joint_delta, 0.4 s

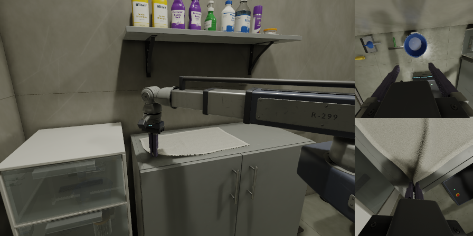R joints 50 100 100 -1 -89 82, 434 -638 839, 0 -3 -100, -74 68 -2, 4. L joints 0 162 180 0 -90 0, 793 169 839, 0 0 -100, 0 -100 0, 80. Torso joints 588. Camera 561 53 1182, -30 -92 -27, -95 31 0

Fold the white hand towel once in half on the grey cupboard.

R449503503363479541497
